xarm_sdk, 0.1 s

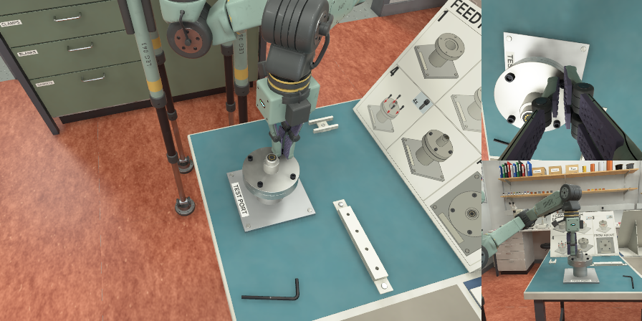R 638 118 104, 0 0 -100, -21 98 0, 4. Base. Camera 1042 -27 591, -62 11 -78, 19 98 -2
arm.set_servo_cartesian([638.2, 118.3, 104.0, 179.9, -0.2, -167.9])
arm.set_gripper_position(31)
base.move(0.0, 0.0, 0.0)

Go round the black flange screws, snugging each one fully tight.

arm.set_servo_cartesian([638.2, 118.3, 104.0, 180.0, -0.2, -167.8])
arm.set_gripper_position(102)
